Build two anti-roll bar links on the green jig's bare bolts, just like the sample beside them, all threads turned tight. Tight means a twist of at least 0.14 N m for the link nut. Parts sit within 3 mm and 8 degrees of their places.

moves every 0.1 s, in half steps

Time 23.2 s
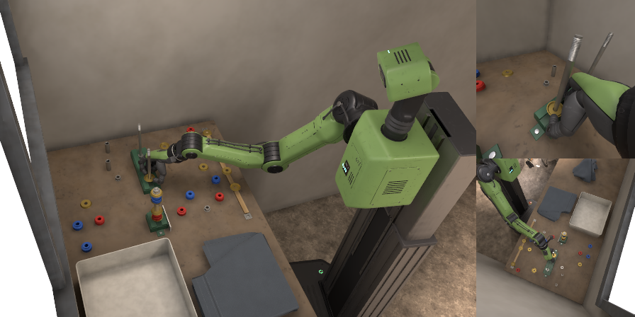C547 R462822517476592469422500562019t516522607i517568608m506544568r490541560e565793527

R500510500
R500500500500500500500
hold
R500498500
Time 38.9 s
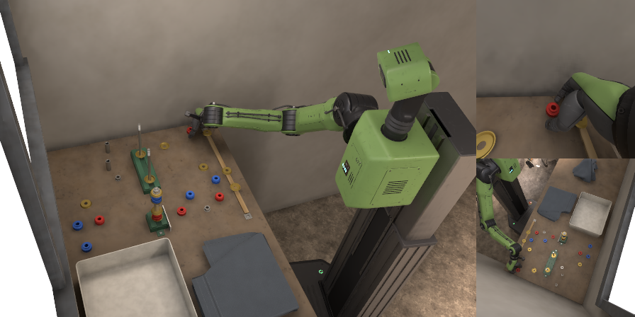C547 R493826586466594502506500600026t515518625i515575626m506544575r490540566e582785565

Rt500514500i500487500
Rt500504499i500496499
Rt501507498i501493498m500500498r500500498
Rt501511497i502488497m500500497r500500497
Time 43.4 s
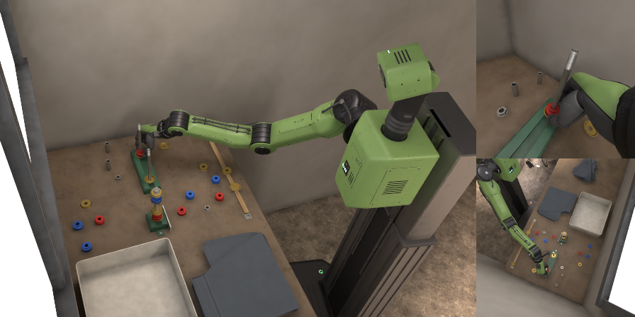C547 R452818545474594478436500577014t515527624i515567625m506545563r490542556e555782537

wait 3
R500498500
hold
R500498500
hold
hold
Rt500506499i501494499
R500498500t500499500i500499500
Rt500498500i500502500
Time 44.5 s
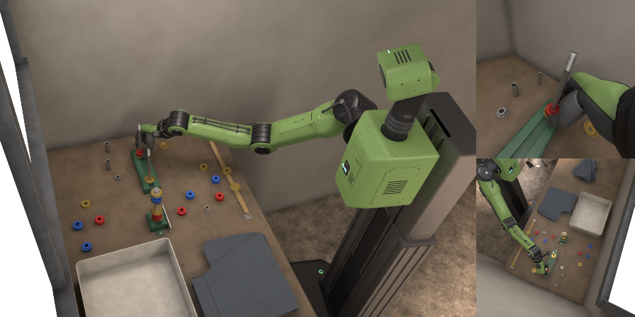C547 R451817545474594479436499577015t515526624i515567626m506545563r490542556e555782537

R501498501t500497500i500503500
R517494511504500499500t500497500i500504500
R535488518507502499500t500493500i500508500m500499503r500499503
R549488513507502499500t500493500i500507500m500499507r500499505
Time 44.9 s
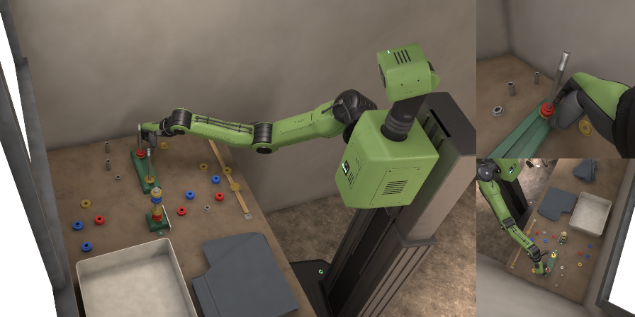C547 R455816548474595481436498577022t515522624i515572626m506545563r490542556e557783540

R554494494506500497500m500499508r500498508
R555498468503494497500m500499507
R557500444503488497500m500500505r500499505
R555500422500482500500r500500503
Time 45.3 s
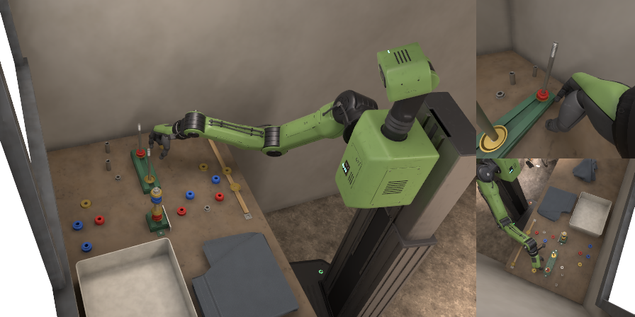C547 R466815543476596483433496574028t515517624i515577626m506543572r490540564e567789542

R554500410497480500500
R550502403494478503500m500500501
R547502400493478504500
R547504400490478504500
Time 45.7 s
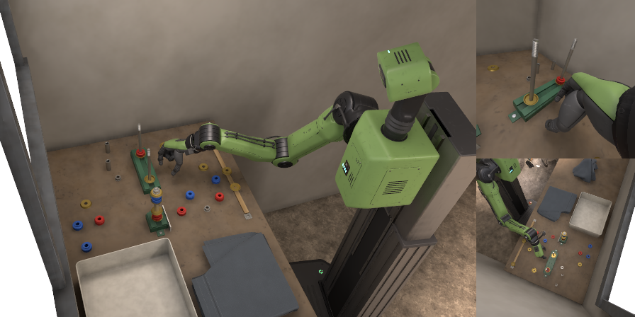C547 R477815524477594476423497564029t515516624i515577626m506543574r490540566e576797536

R547504400490478504500
R547506400489478506500
R546508401486480506500
R540512412487484504500
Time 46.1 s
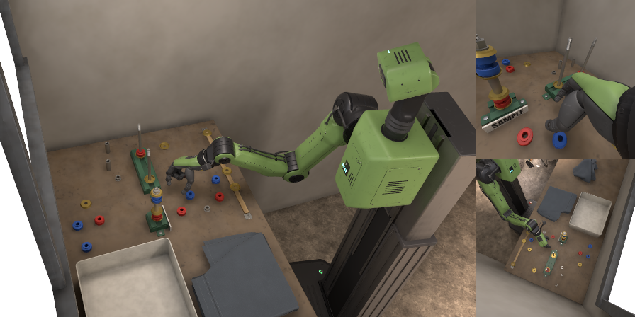C547 R487816504478591466414498551029t515516624i515577626m506543574r490540566e585803526

R533516425489486503500
R521518445492490503500
R514516463496492501500
R507508482497496500500
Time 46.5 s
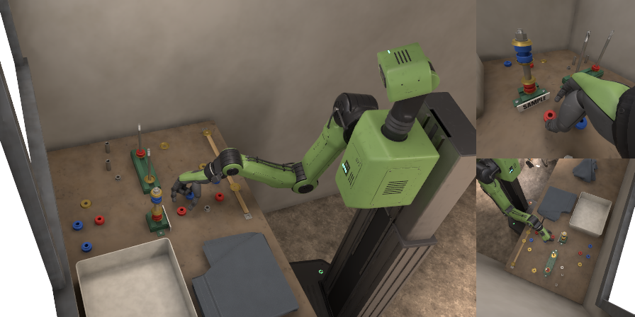C547 R493819492479589459410500544029t515516624i515577626m506543574r490540566e592805518

hold
hold
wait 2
R500502500
hold
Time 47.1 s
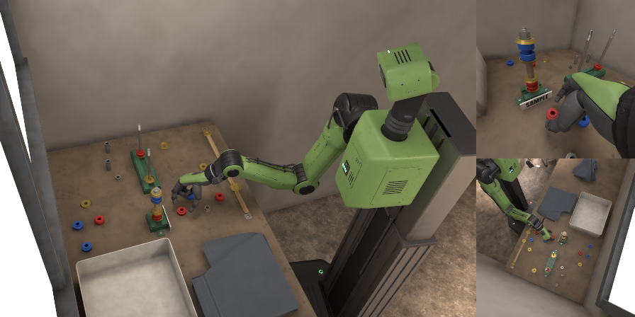C547 R493819491479588458410500544029t515516624i515577626m506543574r490540566e592806517

R500502500
hold
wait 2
R499514501
R499528501
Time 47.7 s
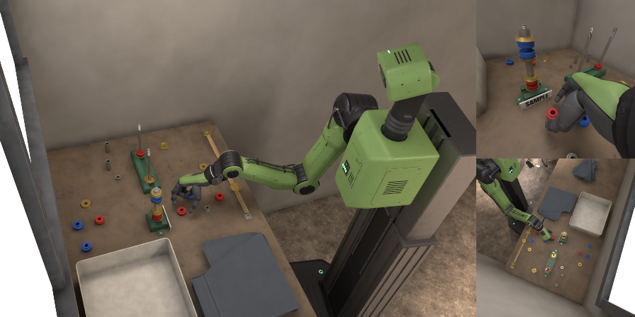C547 R493821491480588458410500544029t515516624i515577626m506543574r490540566e592806517

R500532500
R500524500
R500514500
hold
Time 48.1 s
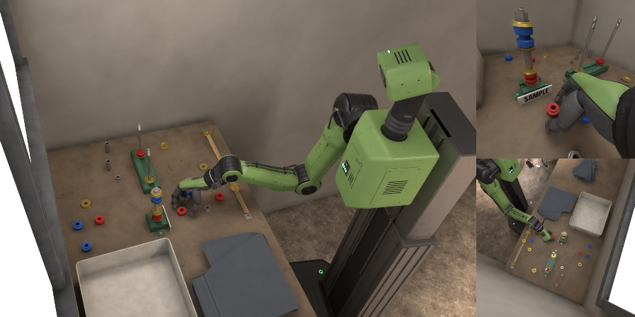C547 R493826491480588458410500544029t515516624i515577626m506543574r490540566e594806518

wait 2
Rt500509500i500491500
Rt500512500i500487500
Rt500512500i500487500
Rt500506500i500493500
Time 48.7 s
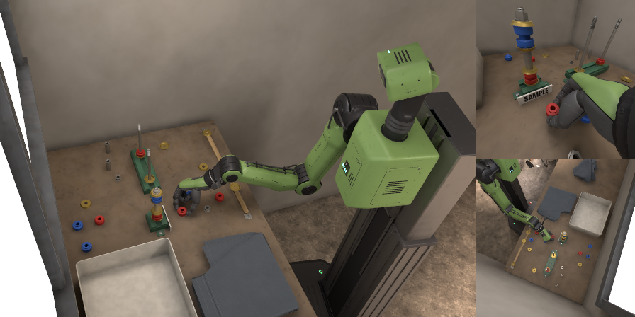C547 R493826491480588458410500544015t515525625i515567626m507543574r490540566e594806518

Rt501501499i501496499
Rt501505498i502492497m500500499r500500499
Rt501510497i502488496m500500497r500500497
Rt500512497
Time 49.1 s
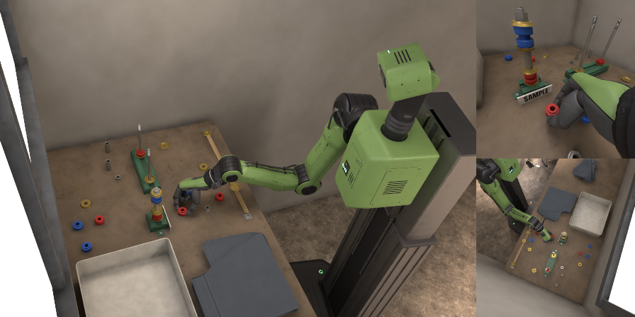C547 R493826491480588458410500544015t515525624i516565625m507544573r490540565e594806518

R500496500m500500497r500500497
R500492500t501512497m500500497r500500497
R496482504m500500497
R486466511500504500500m500500497r500500497
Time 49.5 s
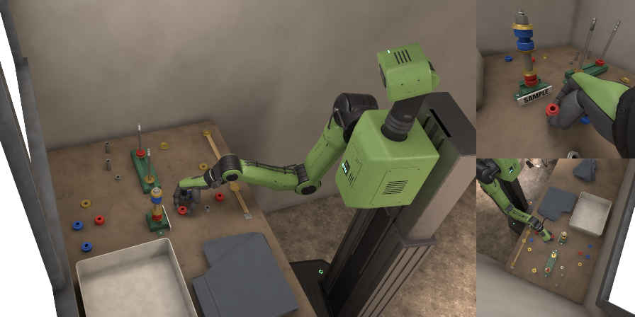C547 R493824491479588458410500544014t515525624i515565625m507544569r490540561e593806518

R474446517500508500500
R467430524501510501500t501511498m500500497r500501497
R462418530501512501500
R460412531501514501500
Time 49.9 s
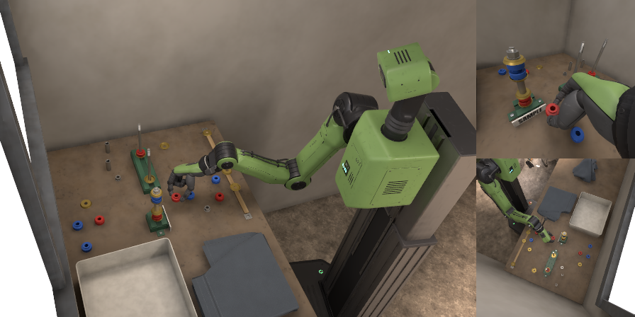C547 R486811496476588460413499550014t515525624i515565625m507544566r490541558e583803520

R459408532501514501500m500500497r500501498
R460410534501514501500
R462410535501514501500
R463412537500514503500m500501499r500501499
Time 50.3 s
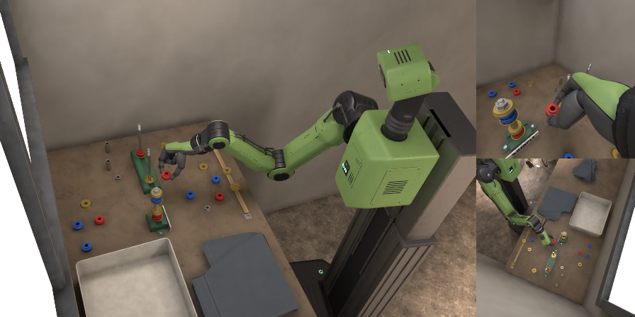C547 R478792503471588463419498558014t515525624i515565625m507544563r490542556e568796523

R463420539500516503500
R462434541500516503500
R462456544500514503500
R462480544500514500500
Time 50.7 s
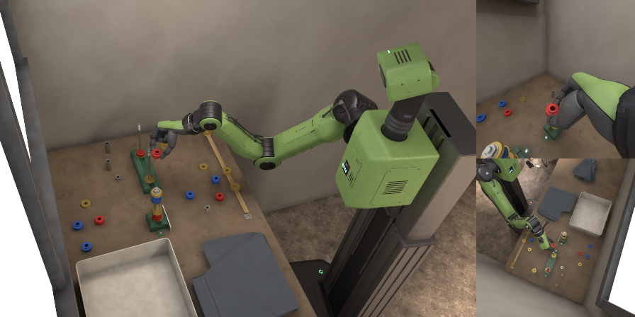C547 R469778511466588466426497567015t515525624i515565625m507545563r490543555e557787527

R469498540499514496500
R476506530499510496500
R487508518500506497500
hold
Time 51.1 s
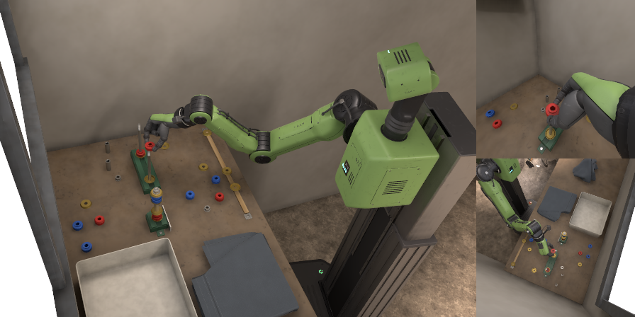C547 R464779517466588468431500572015t515525624i515565625m507545563r490543555e554784529

R500502503
hold
hold
hold
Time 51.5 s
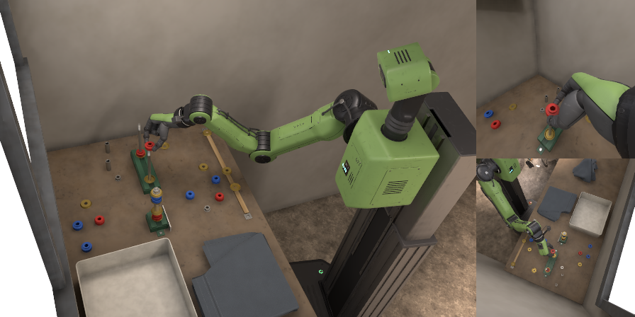C547 R464779518466588468431499572015t515525624i515565625m507545563r490543555e554784529

R497502500499502499500
R496504501497502497500
R494508500497502497500
R497510500499502499500
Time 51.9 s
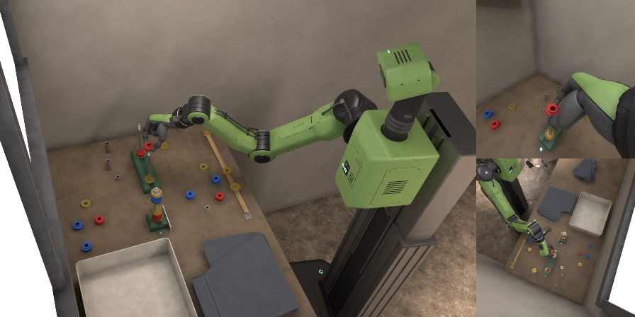C547 R463780518467588467432502573015t515525624i515565625m507545563r490543555e554783529

R497514500
R500524500
R500546500
R500568500500498500500
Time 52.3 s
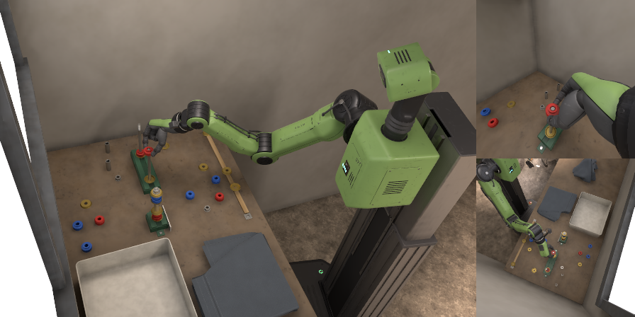C547 R463787518467588467432502573015t515525624i515565625m507545563r490543555e556785529

R500590500500496500500
R500600500500496500500
R500604500500496500500
R500598500500496500500
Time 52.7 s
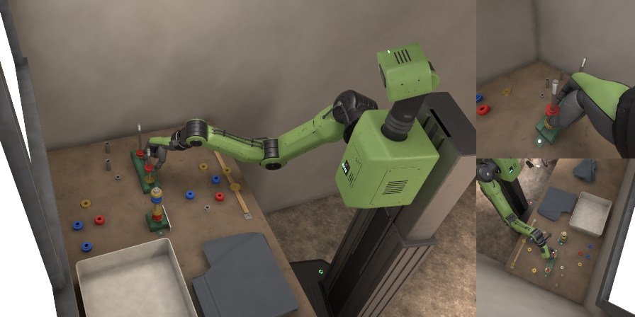C547 R463808518468588466429502571015t515525624i515565625m507545563r490543555e564791530

R500578500500496500500
R500554500
R500528500
hold
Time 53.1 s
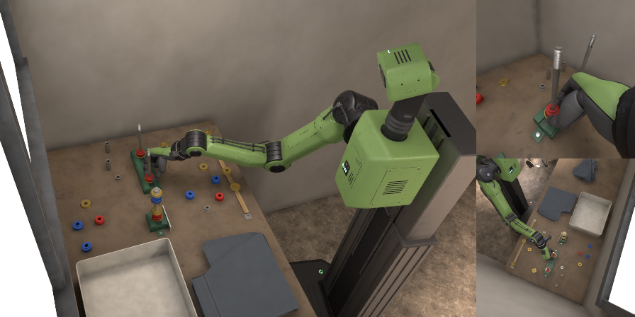C547 R463818518469588465428502570015t515525624i515565625m507545563r490543555e567794529

hold
Rt502512497
hold
hold
Rt501506499i501495499
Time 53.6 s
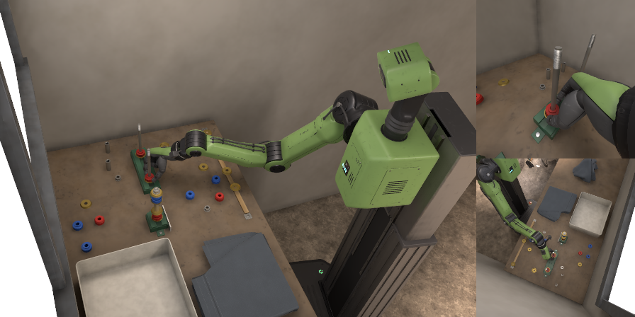C547 R463818518469588465428503570015t516526624i515565625m507545563r490543555e567794529

R500500500500500500500t499500500i500499500
Rt499498500i500501500
R501498501501500501500t499497500i500502500
R516494513506498506500t500496500i500504500
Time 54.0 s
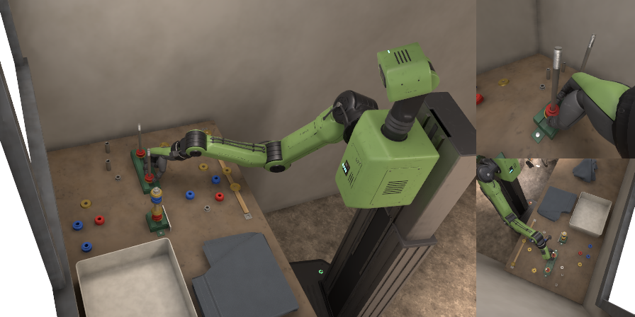C547 R463818518469588465428502570018t515523624i515567625m507545563r490543555e567794529

R532488524508496509500t500493500i500509500m500499503r500499503
R551488523508496509500i500509500m500499506r500498506
R562490511508496506500m499500507r500498508
R578496496504494501500m499500506r500498506
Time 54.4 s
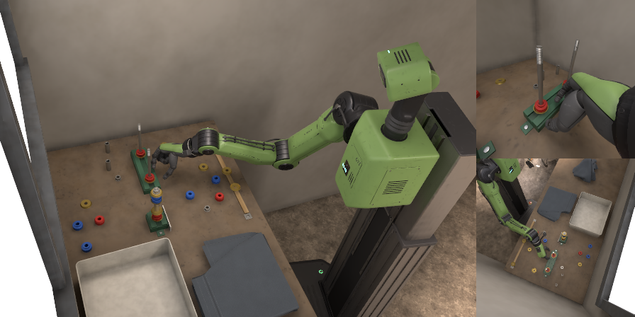C547 R472815523465588469426494568028t515517624i515576625m507544568r490541561e577797536

R591498480501494499500m500500506r500499505
R596500472500494497500
R598500468499492499500m500500503
R598502465496492499500
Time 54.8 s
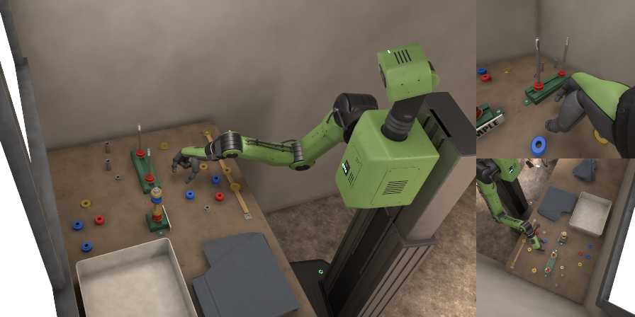C547 R491815518467589468423494564029t515516624i515577625m506544574r490540566e592801540

R599504464496492499500
R598506465496490499500
R595508468494490497500
R585514472496490496500
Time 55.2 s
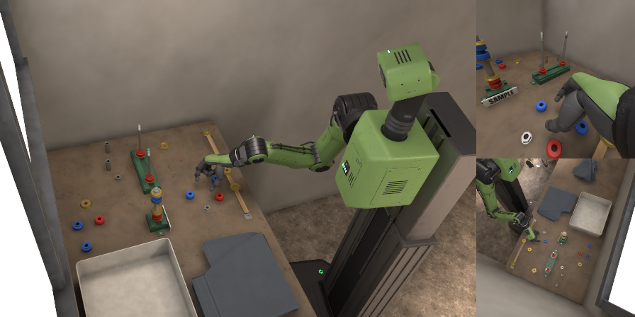C547 R512816512470588463419497559029t515516624i515577625m506544574r490540566e610803542

R569518479496492496500
R550520487499494496500
R530516493500496497500
R514510494
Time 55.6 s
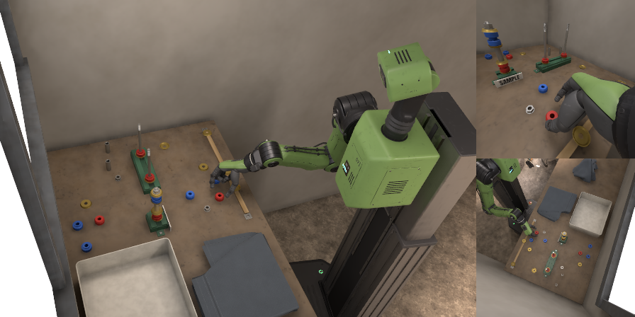C547 R523819509473588461417500555029t515516624i515577625m506544574r490540566e621802543

hold
hold
hold
hold
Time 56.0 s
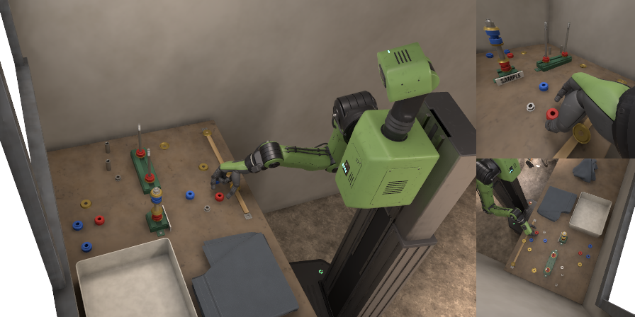C547 R524820509474588461417500555029t515516624i515577625m506544574r490540566e622802542

R500516500500498500500
R500528500
R500532500500498500500
R500524500500498500500
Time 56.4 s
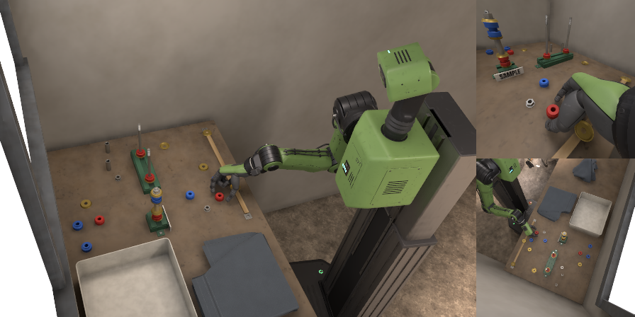C547 R523825509474588460416500554029t515516624i515577625m506544574r490540566e623802542

R500514500501498499500
hold
hold
Rt500504500i500496500
Rt500512500i500488500
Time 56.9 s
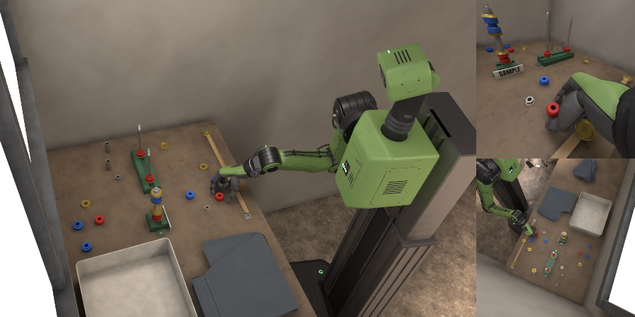C547 R524826509475588460415500553029t515517624i515577625m506544574r490540566e624802542

Rt500512500i500488500
Rt500511500i500489500
Rt500502499i500497499
Rt501505498i501493498m500500498r500501498
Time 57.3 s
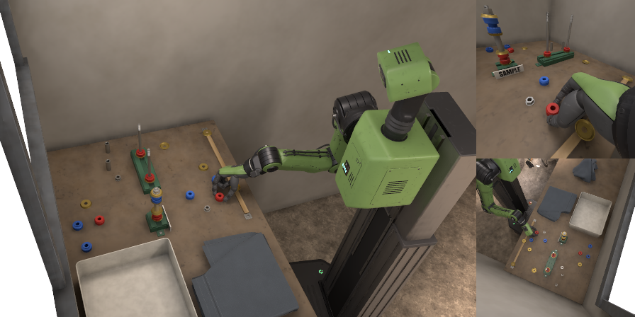C547 R523826509475588460415500553015t515526625i515568626m506544574r490540566e624802542

Rt501510497i502489496m500500497r500500497
hold
Rt501511498m500500497r500500497
R500496500m500500497r500500497
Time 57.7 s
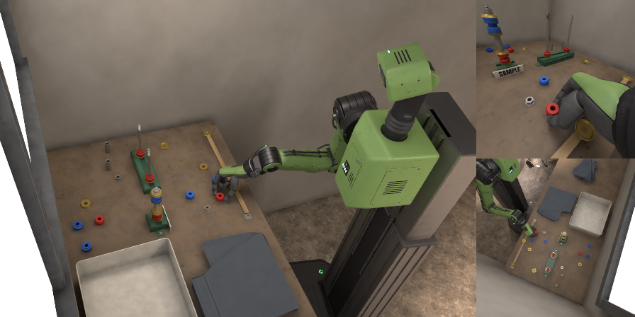C547 R523826509475588460415500553015t515525624i516566625m506544571r490540563e624802542

R497490503500502500500i501491498m500500497
R480478508501504501500i501490498m500500497r500501497
R462470515501508501500
R439458524501514501500m500500497r500501497
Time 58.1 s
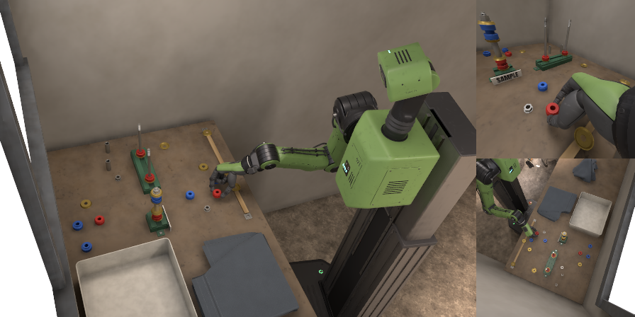C547 R520822511473588462417499556014t515526624i515567625m506544567r490541559e619803543

R426448531501518501500
R416440535501520501500m500500497r500501498
R416440538501522501500
R416438541501522501500
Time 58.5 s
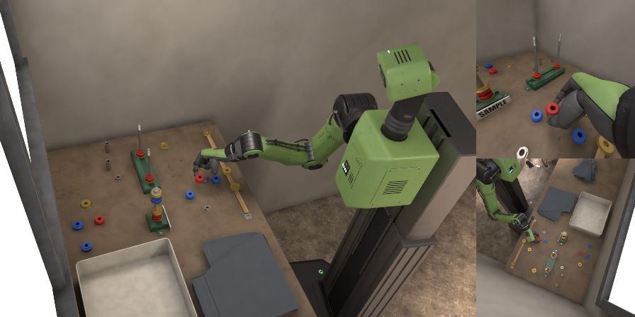C547 R503811517467588467426498567014t515526624i515567625m506544564r490542557e599802543

R419436541501522501500m500501498r500501499
R419434541500520503500
R421434542500520503500
R422436544501518501500
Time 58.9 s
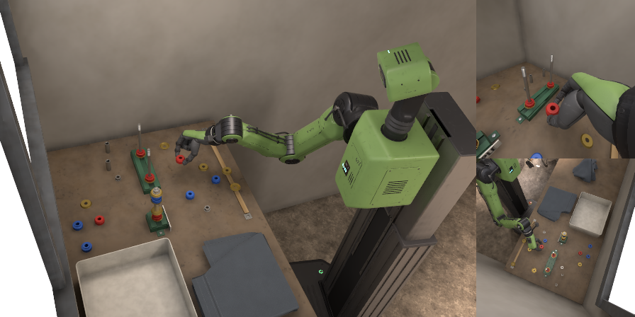C547 R486797525462588472436497577015t515526624i515567625m506545562r490543556e579796543

R424434545501516501500
R424434545500514503500
R422436546500512503500
R421442548500510503500
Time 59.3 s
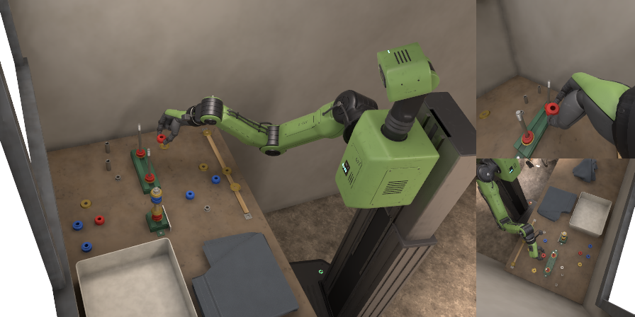C547 R470784534459588476445497583015t515526624i515567625m506545562r490543556e562786542

R423450548499508501500
R432468545499508499500
R443488537497506497500
R460504525
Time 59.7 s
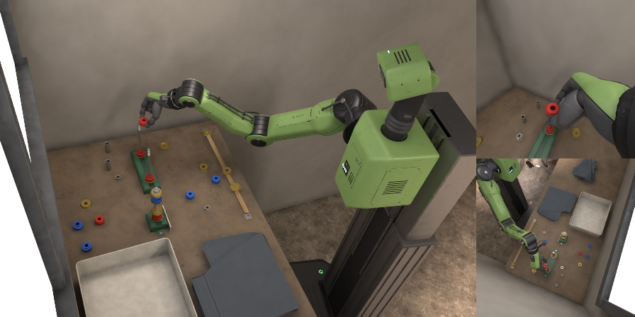C547 R455777543458588477449499586015t515526624i515567625m506545562r490543556e550776541

R476512515500502497500
R490508510
hold
hold
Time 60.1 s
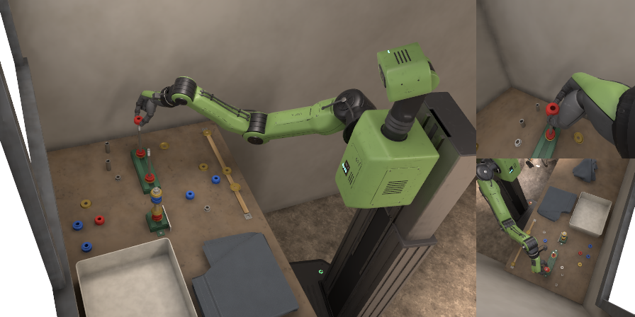C547 R451779545459588477450500586015t515526624i515567625m506545562r490543556e549773540

R501500499
R501500499500500500500
hold
R500502500
R500506500
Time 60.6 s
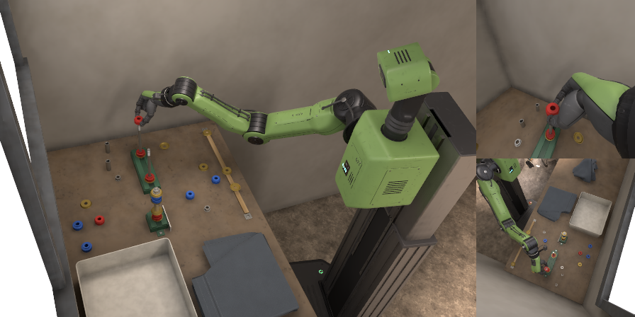C547 R452779545459588477450500586015t515526624i515567625m506545562r490543556e549774540

R500512500499502499500
R500516500
R500522500500500500500
R500536500
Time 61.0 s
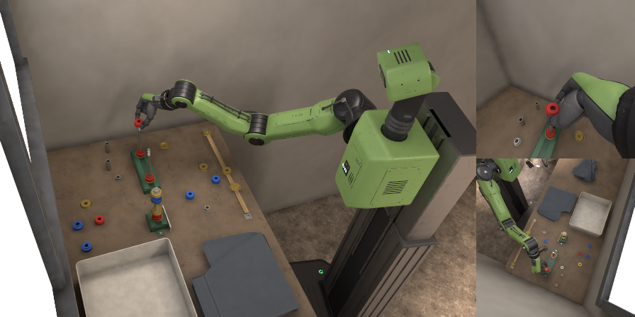C547 R452783545460588476450500587015t515526624i515567625m506545562r490543556e550775540

R501554499500498500500
R500576500500496500500
R500590500500496500500
R500596500500496500500
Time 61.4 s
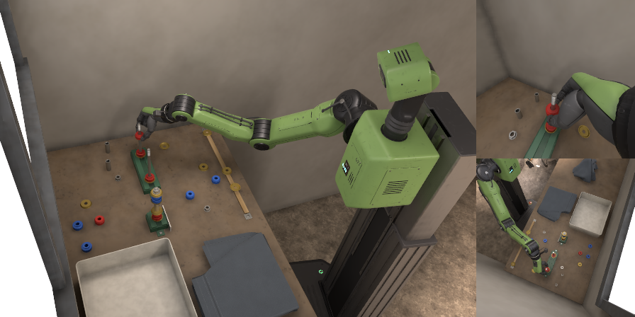C547 R452799545460588475448501585015t515526624i515567625m506545562r490543556e554780540

R500590500499494501500
R500570500
R500548500500496500500
R500522500
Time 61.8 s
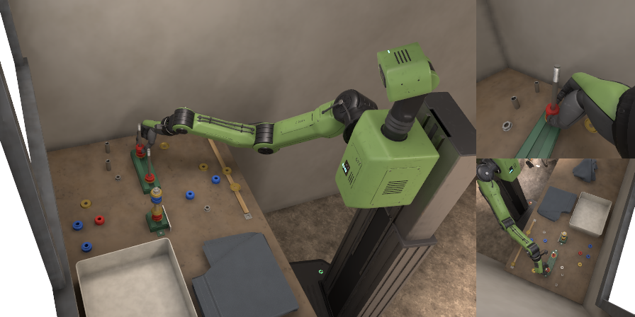C547 R451812545461588474445500584015t515526624i515567625m506545562r490543556e558783539

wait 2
R500500500
hold
Rt500509498i501492498
Rt500499501i500504502m500500502r500500501
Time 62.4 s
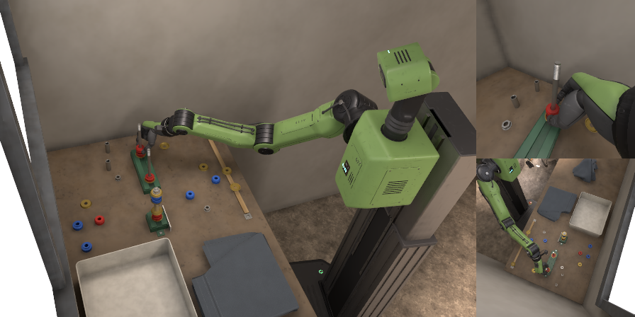C547 R452813545461588474445500584015t515526624i515567625m506545562r490543556e558784539

Rt500485502i500518502m500499506r500499503
Rt500470501i499532500r500497506
Rt500466498i500534497m500498508r500497507
Rt500475497m500500507r500499506
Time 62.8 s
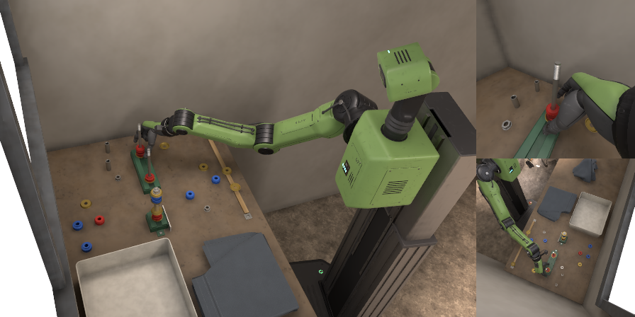C547 R452813545461588474445500584054t515501626i514597626m506543569r490540561e558784539

Rt500487497r500500505
hold
hold
hold
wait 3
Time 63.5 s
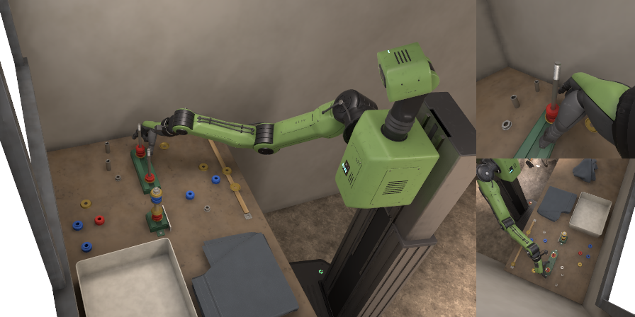C547 R452813545461588474445500584071t515488623i515604624m506544574r490540566e558784539

R503480508501504493500t500506501i500497501
R503458517503508486500t500509502i500495501
R497430517501508479500t500522504i500482504m500500498r500500498
R493414510497506472500t500505501i500497501m500499500r500499500
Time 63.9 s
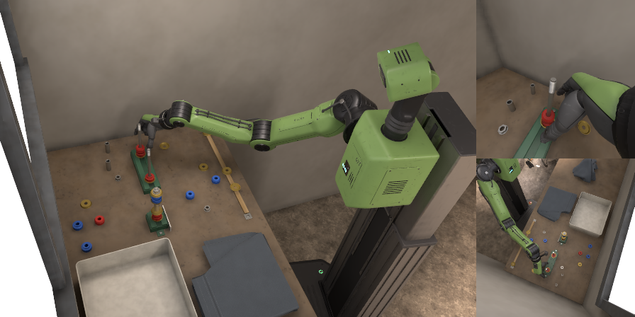C547 R452805548468592476449504586057t515497625i515595627m506544574r490540566e553779539

R490402501497502469500t500514502i500489502m500500498r500500498
R492400494494496469500t500491498i500509498m500500501r500500501
R493408487493492473500t500501500i500499500r500501500
R494420486493490479500t500509500i500492501m500500498r500501498
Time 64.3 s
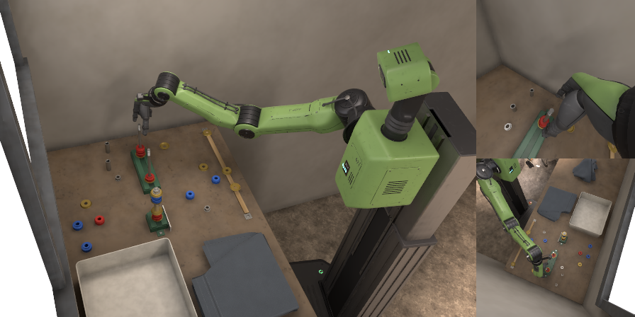C547 R451785547488595472450518585053t515501626i515594627m506544573r490540565e539761536

R497452489496492487500t501519501i501483502m500500497r500500497
Rt500491498i500510497m500500501r500500501
Ri500516497m500500502
Rm500500503r500500503
